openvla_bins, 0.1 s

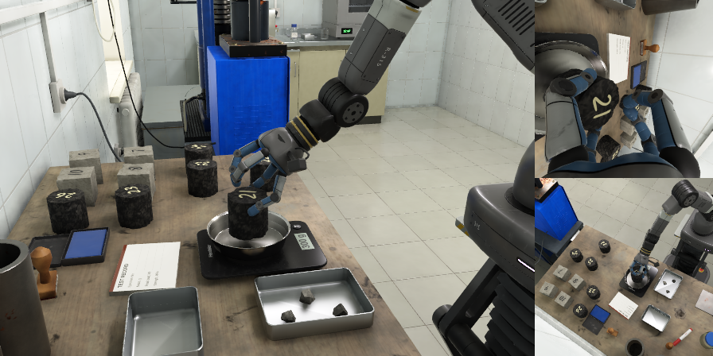R -53 12 831, -79 61 10, -55 -76 35, 49, tips 0 -54 123, 8 0 114, 0 8 114, -55 0 123. Camera 475, 0 -92 -38

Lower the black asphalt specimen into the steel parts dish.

128 130 129 128 128 128 69 128 128 128 128 128 128 128 128 128 128 128 128
